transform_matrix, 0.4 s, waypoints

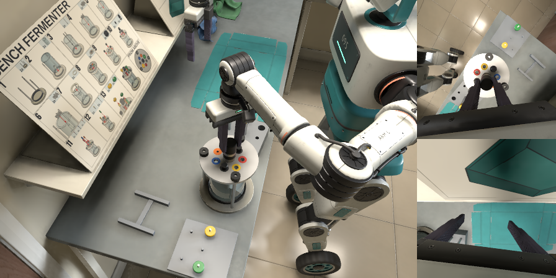R 549 -240 233, 0 0 -100, -39 -92 -1, 128. L 449 207 239, 0 0 -100, 89 46 0, 34. Base. Camera 501 791 973, 1 -63 -77, -100 -2 0
right matrix: 0.921 -0.390 0.004 0.549 -0.390 -0.921 0.004 -0.240 0.002 -0.005 -1.000 0.233; gripper: 0.128
left matrix: -0.460 0.888 0.002 0.449 0.888 0.460 0.004 0.207 0.003 0.003 -1.000 0.239; gripper: 0.034
base: 0.000 0.000 0.000

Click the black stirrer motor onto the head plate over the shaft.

right matrix: 0.921 -0.390 0.001 0.550 -0.390 -0.921 0.003 -0.240 0.000 -0.003 -1.000 0.232
left matrix: -0.460 0.888 -0.006 0.449 0.888 0.460 0.006 0.208 0.008 -0.003 -1.000 0.231; gripper: 0.023
